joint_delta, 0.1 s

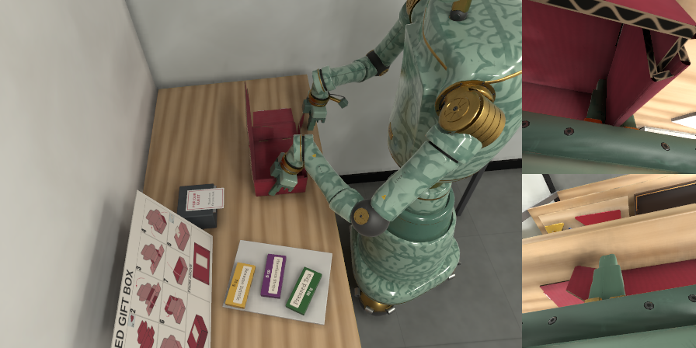R joints 20 22 -38 117 68 -132 85, 389 -144 38, 19 1 -98, -14 99 -2, 0. L joints 45 25 -66 96 49 -97 97, 512 123 25, 48 6 -88, -11 99 1, 8. Torso joints 358. Base. Camera 414 914 1099, 10 -62 -78, -99 -6 -8

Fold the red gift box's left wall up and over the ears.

R504505509492513502493500 L497495488488473500504492 B500500500
